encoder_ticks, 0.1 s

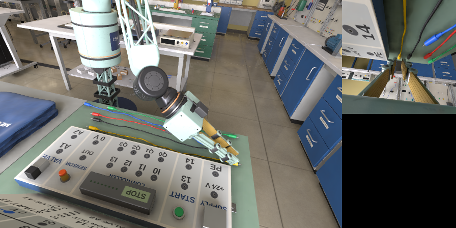R joints 50 76 64 91 39 54, 933 -747 842, 81 1 -59, -1 100 1, 20. Torso joints 226. Camera 808 -1166 1279, -15 78 -61, 97 25 8
2617,2911,2774,3083,2491,2657,20,226

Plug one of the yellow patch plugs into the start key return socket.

2616,2922,2772,3114,2487,2628,20,226
